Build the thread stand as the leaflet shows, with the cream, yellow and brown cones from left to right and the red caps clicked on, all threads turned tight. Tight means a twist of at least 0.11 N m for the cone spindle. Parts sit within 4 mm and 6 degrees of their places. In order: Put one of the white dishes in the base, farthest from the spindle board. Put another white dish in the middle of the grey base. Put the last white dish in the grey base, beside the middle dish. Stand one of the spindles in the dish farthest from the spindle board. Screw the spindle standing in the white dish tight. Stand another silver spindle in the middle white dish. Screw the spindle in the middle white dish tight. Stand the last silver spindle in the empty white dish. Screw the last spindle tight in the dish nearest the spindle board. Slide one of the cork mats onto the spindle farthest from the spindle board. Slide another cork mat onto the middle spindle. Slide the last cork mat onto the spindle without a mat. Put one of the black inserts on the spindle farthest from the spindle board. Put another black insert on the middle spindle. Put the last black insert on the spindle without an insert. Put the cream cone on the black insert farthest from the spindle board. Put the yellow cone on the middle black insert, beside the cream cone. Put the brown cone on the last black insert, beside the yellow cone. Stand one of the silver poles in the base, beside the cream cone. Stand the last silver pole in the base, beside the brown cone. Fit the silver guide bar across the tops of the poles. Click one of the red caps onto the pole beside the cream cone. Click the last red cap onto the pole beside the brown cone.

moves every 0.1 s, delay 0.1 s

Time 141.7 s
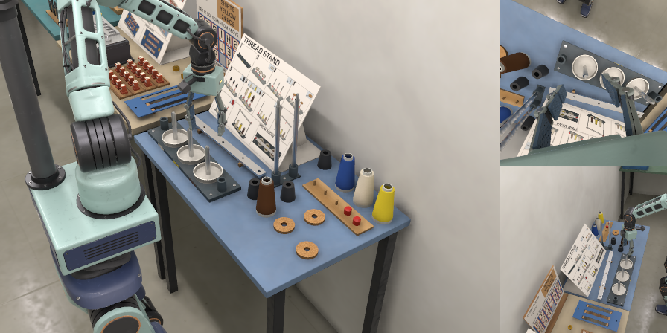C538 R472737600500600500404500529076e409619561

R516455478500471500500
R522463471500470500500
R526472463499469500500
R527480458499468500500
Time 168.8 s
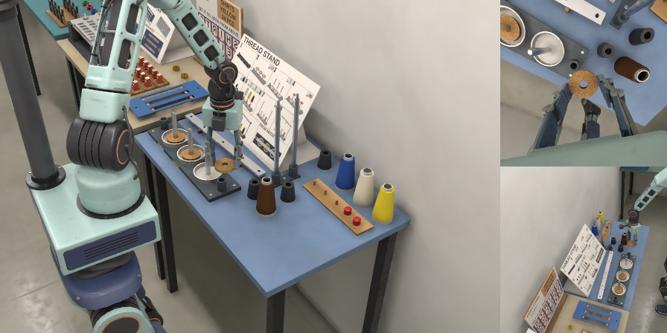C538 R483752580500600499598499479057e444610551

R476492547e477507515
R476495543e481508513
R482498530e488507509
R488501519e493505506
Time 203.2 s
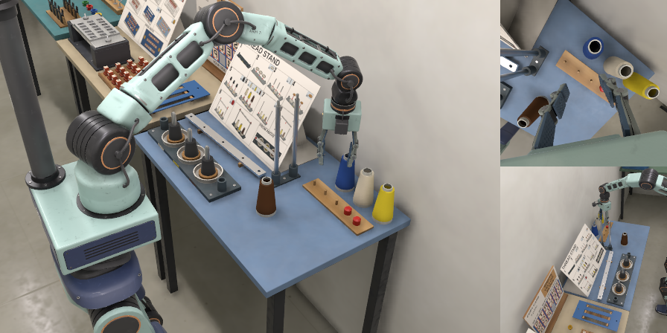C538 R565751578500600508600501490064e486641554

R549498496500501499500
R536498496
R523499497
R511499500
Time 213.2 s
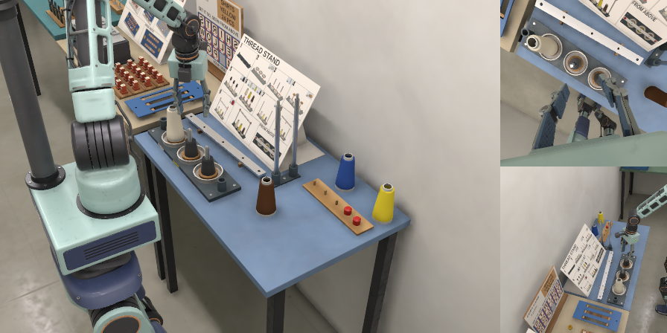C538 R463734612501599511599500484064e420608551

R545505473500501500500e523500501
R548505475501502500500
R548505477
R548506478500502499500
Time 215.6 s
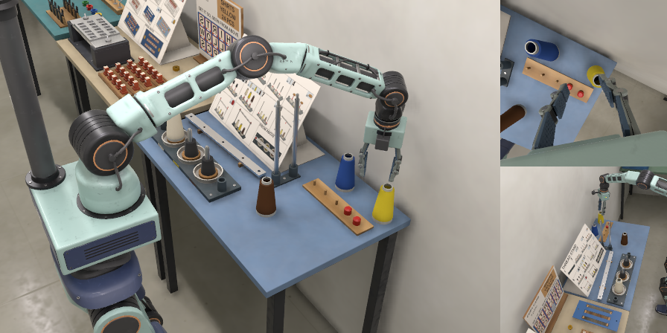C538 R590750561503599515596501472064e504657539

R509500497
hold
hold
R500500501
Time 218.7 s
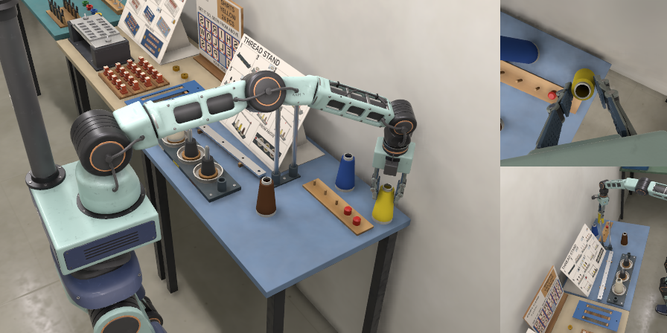C538 R595766559504599516596500471044e509671534

R475480509e480460523
R463479513
R455481514499500500500
R451483515
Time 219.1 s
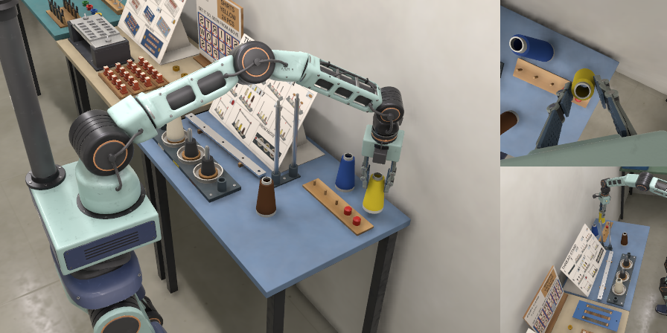C538 R586758562505599516596500471044e501655542

R451485515
R451486515
R451486515
R451486516e465471510
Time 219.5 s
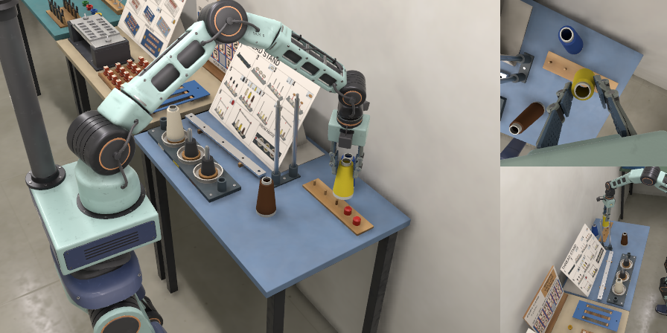C538 R564751568506599516596499471044e486636549

R451487516e464473508
R451487515e464474505
R451487515
R451487516
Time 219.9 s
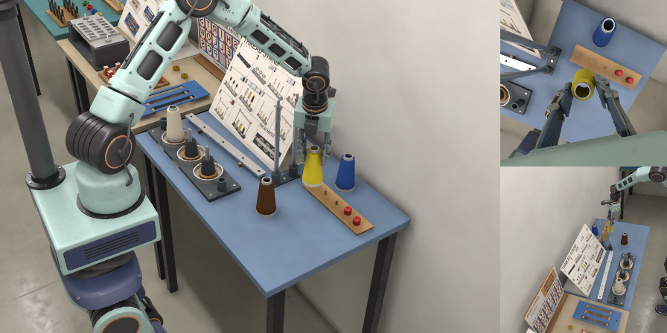C538 R543745575506599516596499471044e470623552

R451488517
R451489518
R452489519
R452489521e465486498
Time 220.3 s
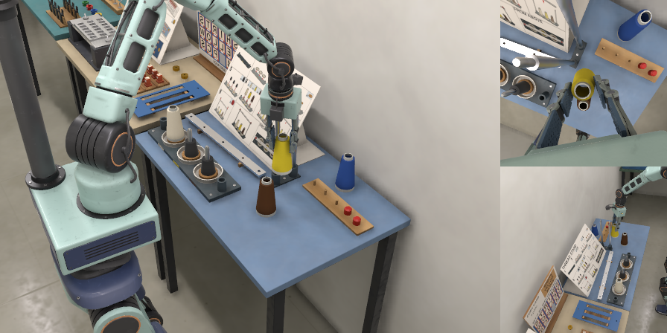C538 R522740582506599516596499471044e455613551

R453490522e466489498
R453491525e467491498
R455492527e470494499
R457493528e472496500
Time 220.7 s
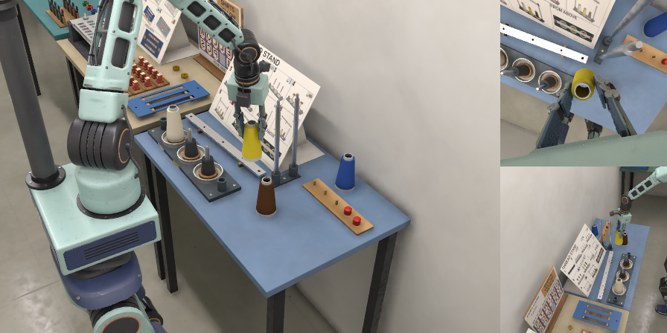C538 R503736590505599516596500471044e440608549

R457494531e473498501
R458494532e474500503
R458495533e475502504
R459496534e476504506
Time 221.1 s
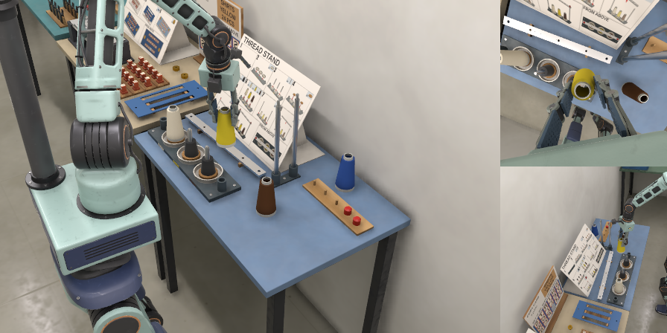C538 R482733604505599515596499471044e428607550

R459497534e477506507
R460500531e478508507
R463501528e480508507
R473501520
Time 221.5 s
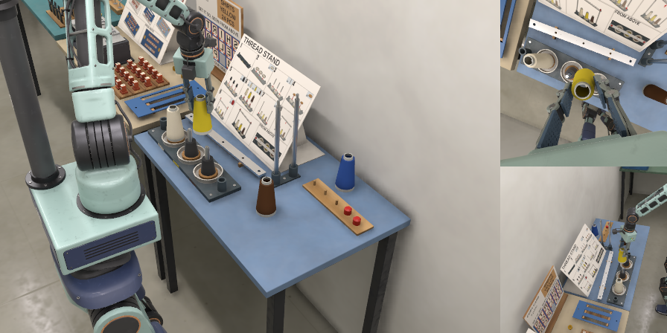C538 R466732616505599515596499471044e417610553

R483501512
R492501505
R498500501
hold
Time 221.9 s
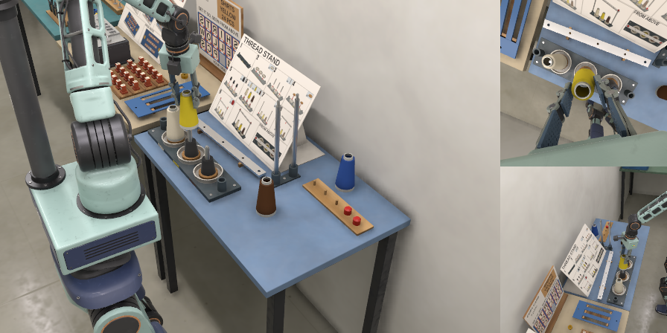C538 R456733624505599515596499471044e412612554

hold
R500504500
R500510500
R500519500
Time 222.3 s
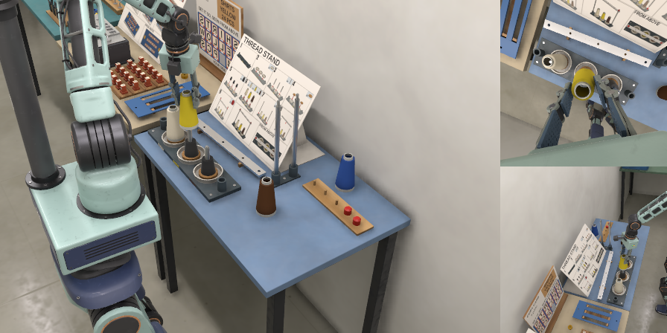C538 R456733624505599516596500471044e413612555

R500527500
R500536500
R500539500e506518519
R500537499e506518518
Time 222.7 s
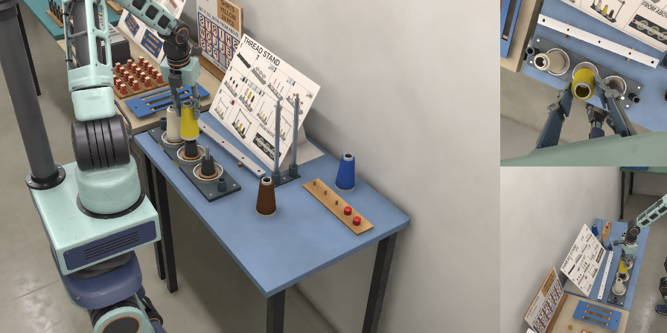C538 R456745624505599515596499471044e415617560

R500531499501500500500e507515515
R500521500
R500513500500500500516
R500505500
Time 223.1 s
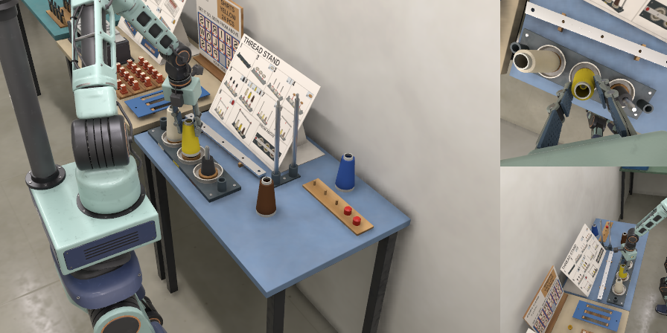C538 R456759624505599516596500471044e417623567

hold
hold
hold
hold
R500494499
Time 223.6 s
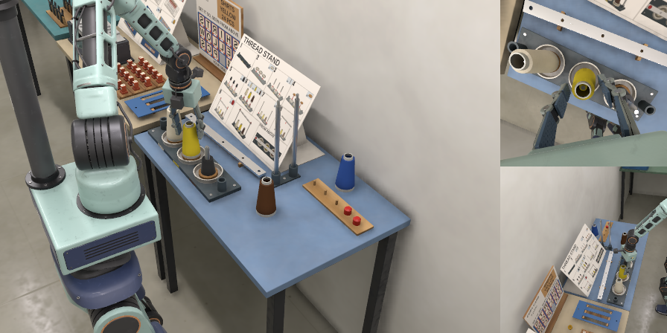C538 R456760624505599516596499471060e417624568

R499487497500500500504
R496482486
R494481472499500500500
R497483460498500501500
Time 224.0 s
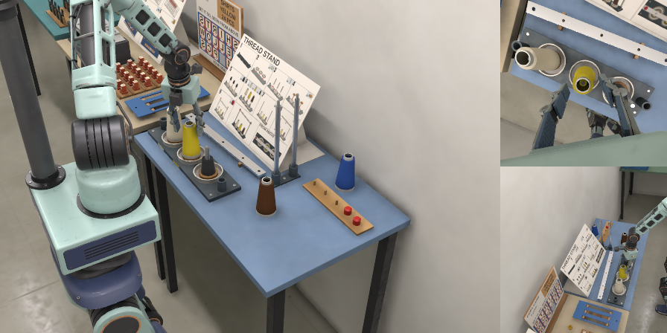C538 R455755621505599516596500471064e416620564

R504486454497500501500
R516492455497500501500
R528497459496500501500e517490489
R538501465496500501500e521498498
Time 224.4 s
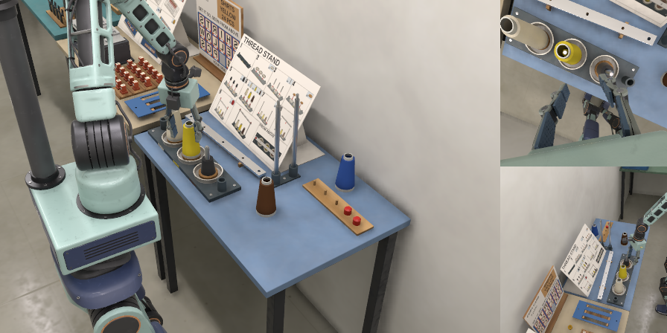C538 R456749605504599514596500471064e420610553

R544503470496500501500
R548504473496500501500
R548505475496500501500
R548504475496500501500
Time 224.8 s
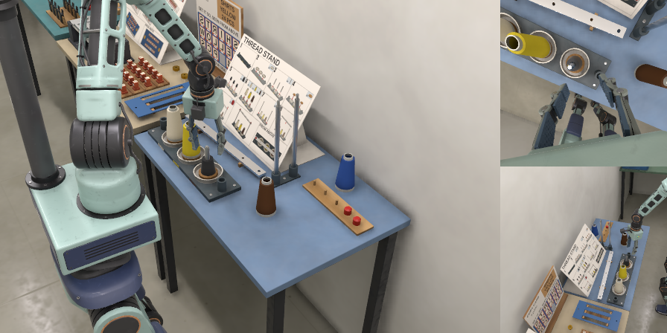C538 R475750590502600508596500471064e431610553

R548502475496501501500
R547500473496501500500e525509504
R545499472497500500500e524509502
R543498471498500500500e525507499
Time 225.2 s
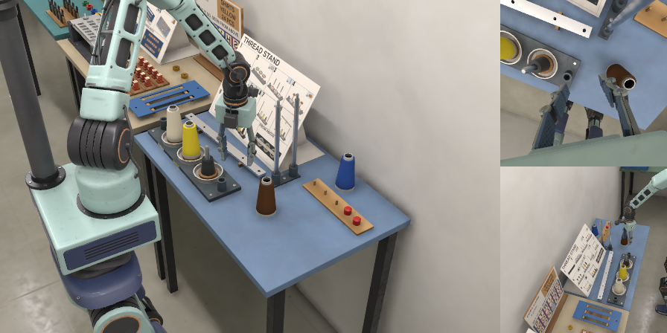C538 R496751579501600502596500471064e444613555

R538498471498500500500
R528498478
R517499486499500500500
R507500494
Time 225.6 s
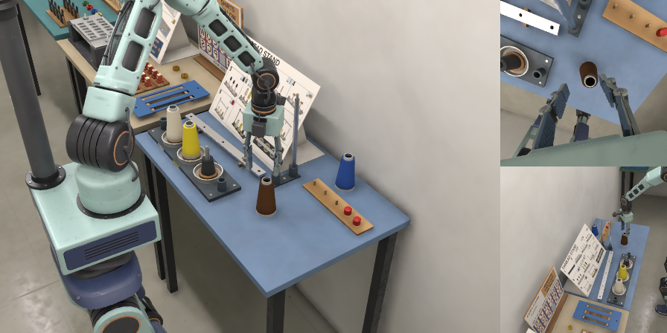C538 R512750567500600500596500471064e454616554

hold
R500500500
hold
R500501500
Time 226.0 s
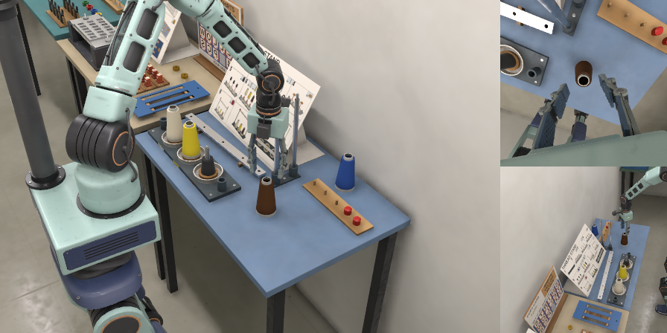C538 R514750566500600499596500471064e455616554

R499507500
R499514500
R500521500
R500526500
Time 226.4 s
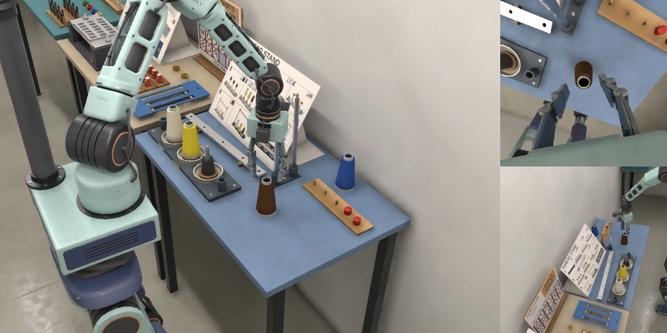C538 R514754566500600499596500471064e457617555

R500526500
R500522500
R500516500e506510506
R500509500
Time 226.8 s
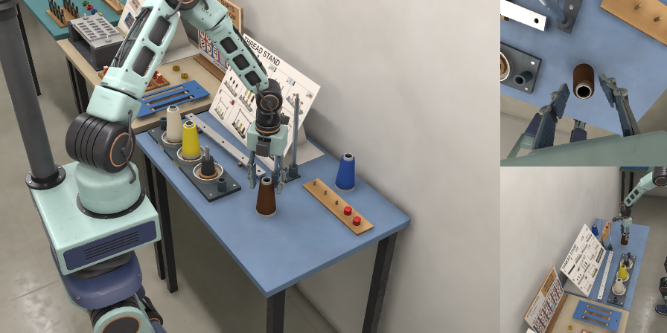C538 R514764566500600499596500471064e462623558

hold
hold
R500500500
R500500500500500500472
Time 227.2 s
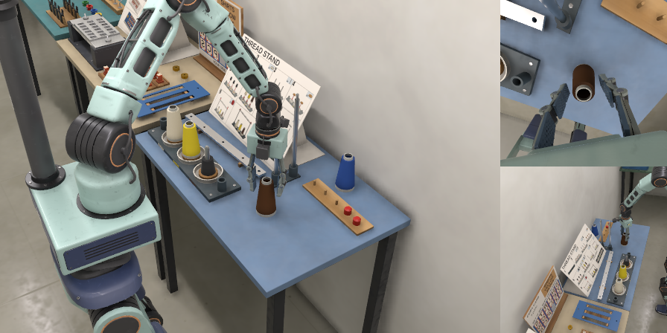C538 R514766566500600499596500471064e463625559

hold
R500500500
hold
hold
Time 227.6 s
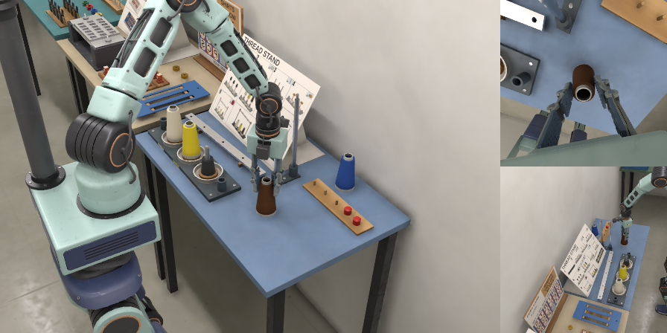C538 R514766566500600499596500471044e463625559

hold
hold
R500500500500500500490
hold
hold
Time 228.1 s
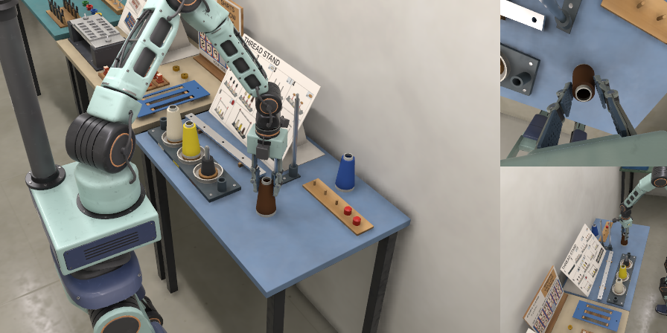C538 R514766566500600499596500471043e463625559

hold
hold
R500493500
R498485502
R491477508
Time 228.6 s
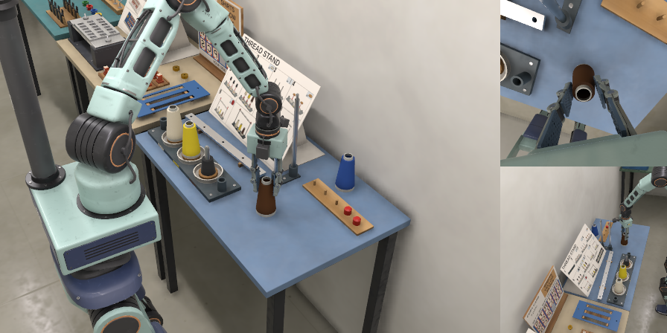C538 R514766566500600499596500471043e463624559

R482472514
R475469521
R470471525
R467473527e463486498
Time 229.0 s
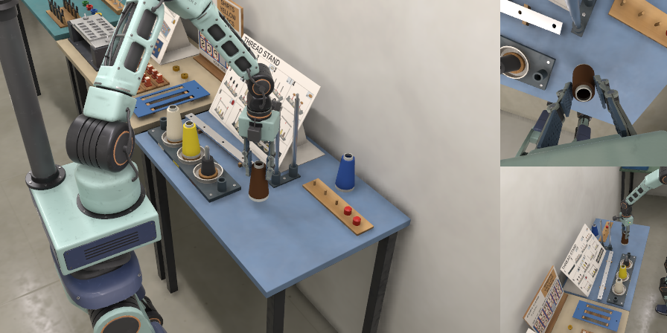C538 R507754571500600500596500471043e452617556

R467474528e464488497
R468473528
R468473529
R467475530
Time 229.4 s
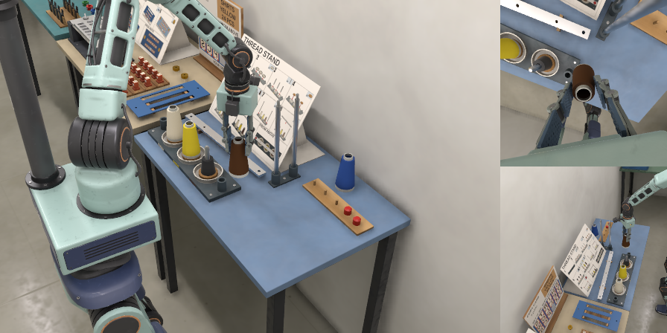C538 R493742583500600499596499471043e436611554

R466479530
R466485530e476499499
R469493528
R477499521
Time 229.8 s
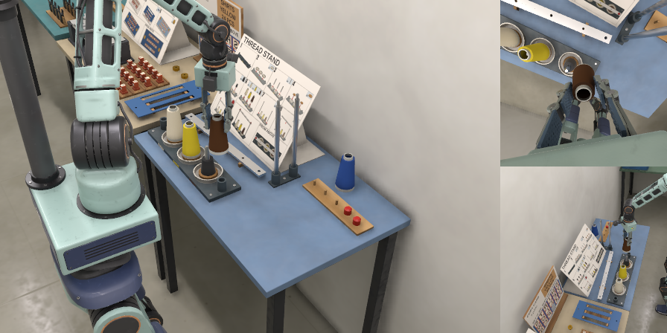C538 R478733596500600499596499471043e425608552

R485501513
R494501505
R498500501
hold
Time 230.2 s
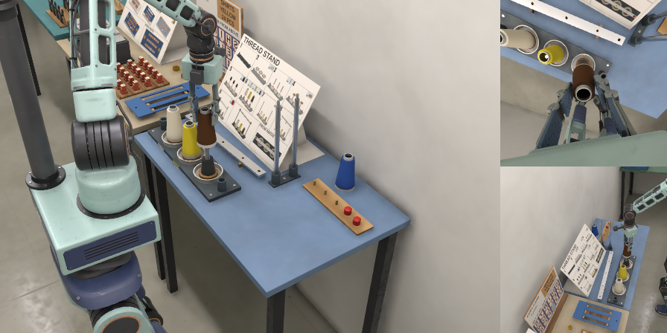C538 R471733602500600499596499471043e421609553

hold
R500504500
R500510500
R500519500
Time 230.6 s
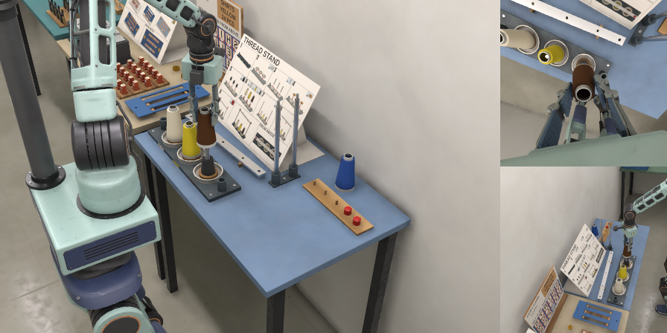C538 R471733602500600499596500471043e422610553

R500527500
R500534500
R500539500
R500537499e507519520
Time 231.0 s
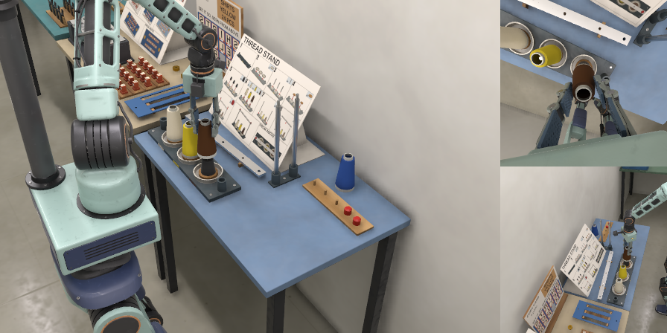C538 R471744602500600499596500471043e424614559

R500530499e505516516
R499521499
R500513500500501500516
R500506500
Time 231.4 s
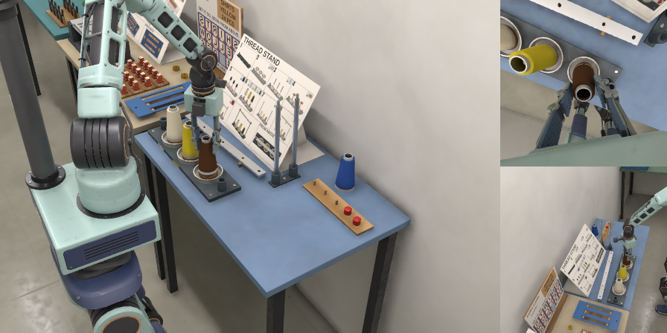C538 R471758602500600499596500471043e426621566

hold
hold
hold
hold
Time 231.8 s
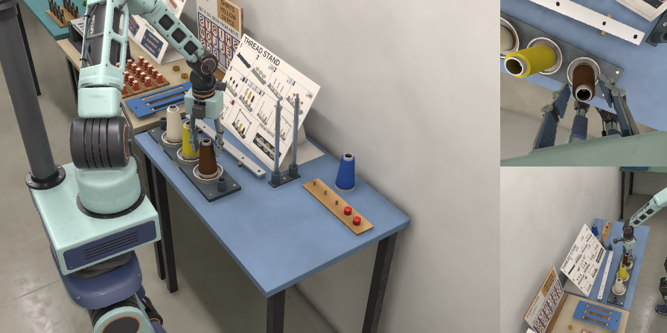C538 R471760602500600499595500470059e427622567

R500490500
R500479500500500500472
R500464500
R501452501
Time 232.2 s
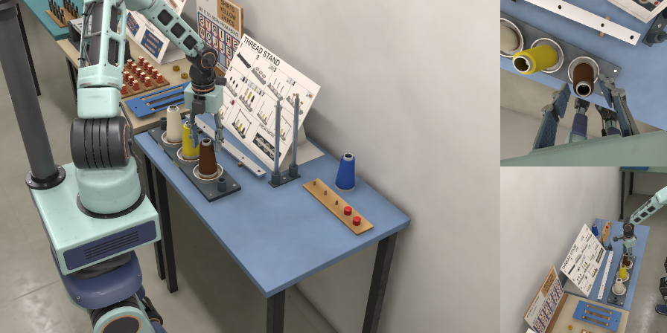C538 R470753602500600499595500470056e426620565

R502446503e489478474
R505446505e491481477
R511452506e498487483
R519459506e504492490
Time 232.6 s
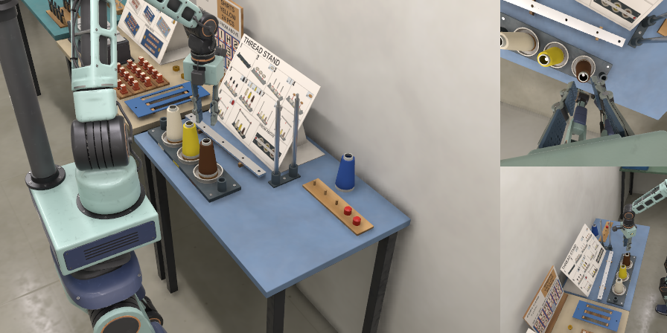C538 R472731603500600500595500470031e422610554

R531466502e511497496
R541469497e517499499
R546472492e520500500
R548474489e522501500
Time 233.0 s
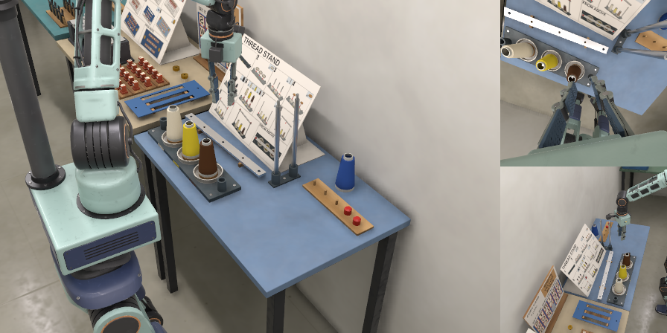C538 R484717604500600499595500470031e426608551

R549479488e524504502
R551483488e526507505
R550489489e527510508
R547494491
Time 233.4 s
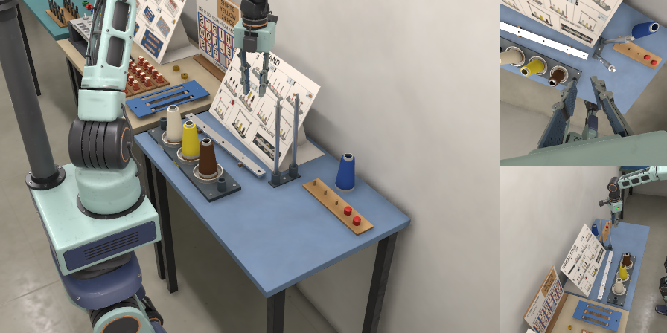C538 R508707598500600499595500470031e437610552

R535497494
R523499496
R510500499
hold
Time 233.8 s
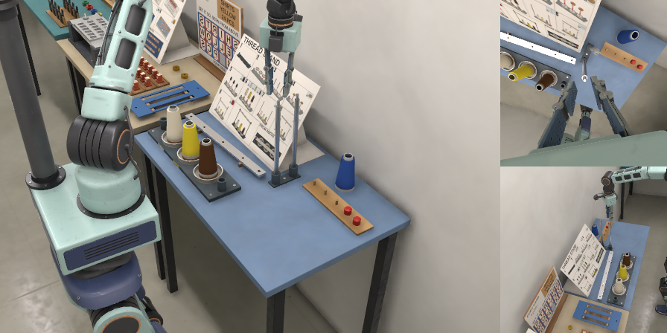C538 R522706596499600499595500470031e447614555

R500500500
hold
hold
R500506500
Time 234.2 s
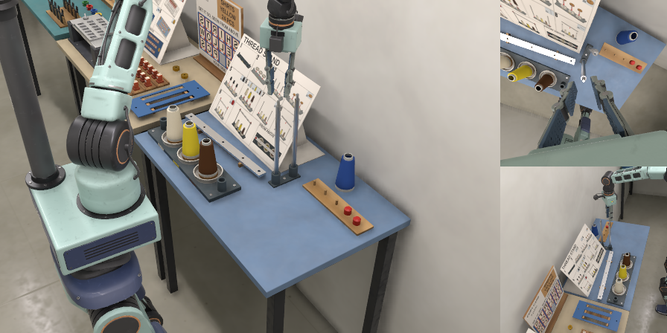C538 R522706596500600499595500470031e448614555

R500514500
R500522500
R500527499
R500528500
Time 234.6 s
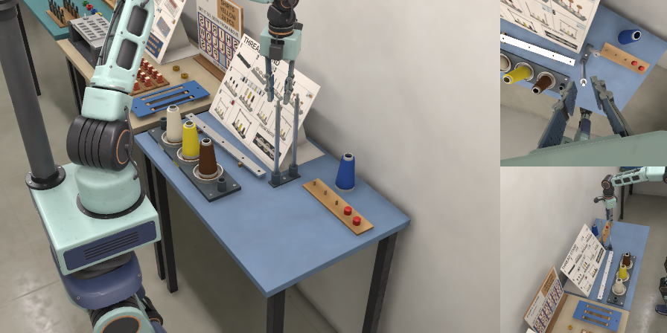C538 R522713596500600499595500470031e448616557

R500528500e502509509
R500526500e501509509
R499522500
R500515500
